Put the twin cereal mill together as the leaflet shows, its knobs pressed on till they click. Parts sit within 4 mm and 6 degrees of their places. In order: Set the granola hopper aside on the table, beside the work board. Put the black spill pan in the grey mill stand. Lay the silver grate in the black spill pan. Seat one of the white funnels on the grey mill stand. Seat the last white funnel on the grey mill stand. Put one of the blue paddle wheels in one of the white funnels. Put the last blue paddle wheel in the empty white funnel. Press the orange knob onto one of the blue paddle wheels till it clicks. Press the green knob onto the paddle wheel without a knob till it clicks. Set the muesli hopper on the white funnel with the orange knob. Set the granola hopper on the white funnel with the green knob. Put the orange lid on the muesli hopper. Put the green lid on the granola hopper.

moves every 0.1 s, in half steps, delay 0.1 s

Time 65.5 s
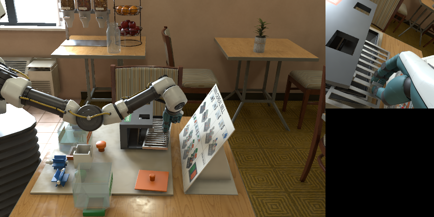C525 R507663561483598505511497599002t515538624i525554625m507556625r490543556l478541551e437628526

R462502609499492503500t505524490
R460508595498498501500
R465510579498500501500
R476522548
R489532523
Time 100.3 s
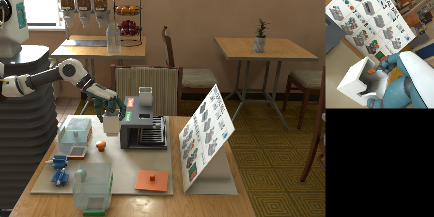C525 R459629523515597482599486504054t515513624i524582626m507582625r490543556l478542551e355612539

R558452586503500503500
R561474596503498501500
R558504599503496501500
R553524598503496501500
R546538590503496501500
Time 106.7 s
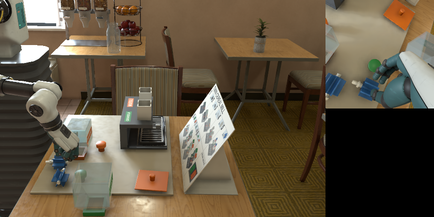C525 R416657491463591519593538500017t515531624i524563625m506563625r490540566l479539560e340591516

hold
hold
R499522503
R499548503
R499564504
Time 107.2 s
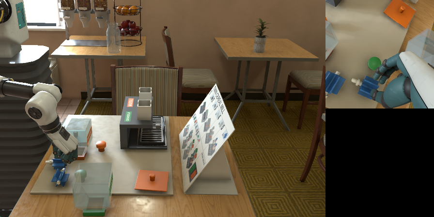C525 R416661491463591519593538500017t515531624i524563625m506563625r490540566l479539560e342594519

R501562504
R499552504
R497540503
R499520503
R499504503
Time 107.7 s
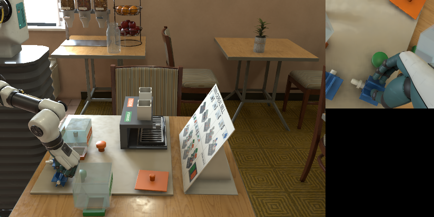C525 R416674491463591519593538500017t515531624i524563625m506563625r490540566l479539560e347601525

hold
Rt500506500i500495500m500496500
hold
Ri499495500m500496500
Rt500505500i499495500m500495500
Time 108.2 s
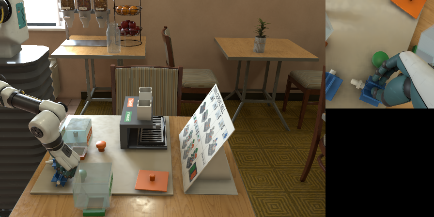C525 R416674491463591519593538500007t515536624i524558625m506559625r490540566l479539560e347601525

Rt500504500i500495500
Rt500505500i500495500m500495500
Rt500500499i500496500m500495500
Rt500503499i500498499m500499500
Rt502518494i498493497m499495497r500500499l500500499
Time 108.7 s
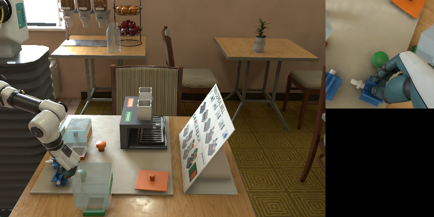C525 R416674491463591519593538500002t515537625i524553626m506554626r490540566l479539560e347601525

Rt504532486i497487494m499489493r500500497l500500497
Rt505540478i495481491m499483489
R499492503t505537478r500500497l501500497
R499472503t505537479m499482489r500500497l501501497
R499446503i494481490
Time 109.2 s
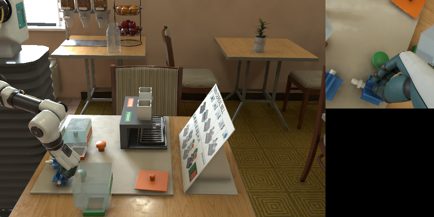C525 R416672491463591519593538499000t515541624i525554626m505554625r490540562l479539556e346600524

R499418503i494480490r500500497l500500498
R499402503r500500497l500500498
R499388503
R503386510499504498500
R521392527499514496500r500501498l500501498
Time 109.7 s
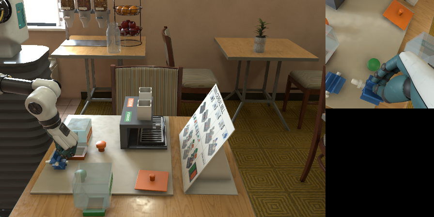C525 R416649492464591518593537499000t515541624i524553625m505554625r490540558l479540553e337584513

R536406547496524495500
R547428560494532494500
R553446567492536490500r499501499l500501499
R553462567492536490500
R553470567492536490500
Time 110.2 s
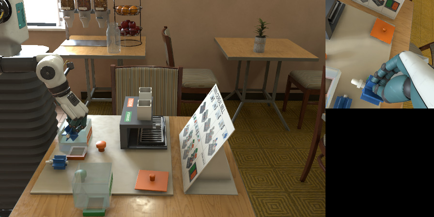C525 R429632506475595521591530472000t515541624i524553625m505554625r490541556l478542551e337580511

R553476565491538490500r500502499
R553480565491538490500
R553480565491538490500
R552480563491536490500
R550480562491536492500
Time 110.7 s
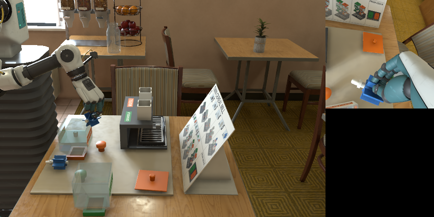C525 R443627522491598519579519441000t515541624i524553625m505554625r490543555l478542551e353606532

R550482562491536492500
R548482562491536490500
R548482564489538491500
R548480562489538491500
R550480563491538490500
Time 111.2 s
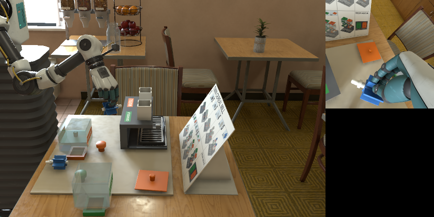C525 R457623537504599513556508418000t515541624i524553625m505554625r490543555l478542551e373615564

R550480562491536490500
R550480563491536490500
R551480565489538491500
R552480567489538491500
R552480567491536490500
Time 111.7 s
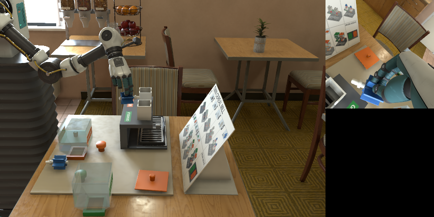C525 R471618553514599501526497404000t515541624i524553625m505554625r490543555l478542551e387608588

R554482569491536490500
R553494565491534490500
R547510558493530492500
R528528539496520493500
R510534518
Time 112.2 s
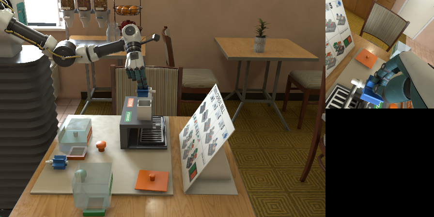C525 R484619567520597490499490401000t515541624i524553625m505554625r490543555l478542551e396594600

R499524504
hold
hold
hold
R496510501504504499500
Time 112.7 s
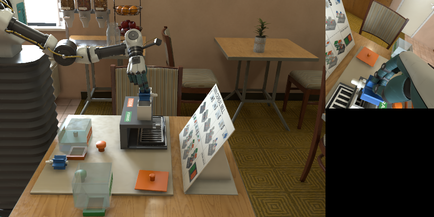C525 R484623568521597490498490401000t515541624i524553625m505554625r490543555l478542551e396595601

R494524502506506498500
R496536499504506499500
R496542501
R498546501
R497546503
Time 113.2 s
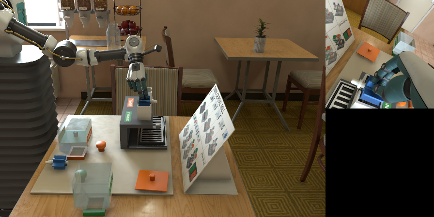C525 R484633568521597491495492400000t515541624i524553625m505554625r490543555l478542551e395596600

R499538503
R496528501
R496514501
hold
hold
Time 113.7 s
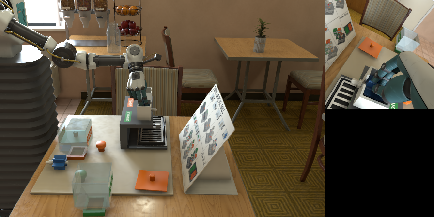C525 R484640568521597491495492400000t515541624i524553625m505554625r490543555l478542551e394597600

Rt504529486i496484493m500486492
Rt501510497i499495498m500495498
Rt500499500i499501500m499501500
Rt499497500i499504500m498503500
Rt499496499i500505500m500505500
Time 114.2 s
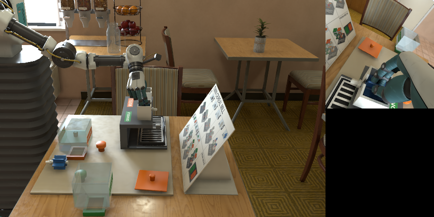C525 R484640568521597491495492400002t515538625i524555625m506556625r490543555l478542551e394597600

Rt500493499i500507500m499507500r500498504l500499504
Rt500495500i499504500m499507500r500499503l500499503
Rm499506500r500498507l501498506
R498494501m500506501r500499504l500500503
R498476501m501506502l500500503
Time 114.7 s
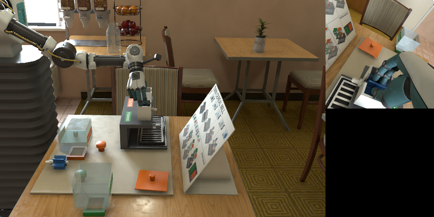C525 R484640568521597491495492400011t515535624i524561625m505561624r490541562l478540556e394597600

R497456499m501506502r500500502l500500502
R495432497m501504501r500500502
R488424489502500499500t500498500i500502500m500499500r500500502
R469446462507504502500m500497500r500500502l501500501
R448482431513508506500
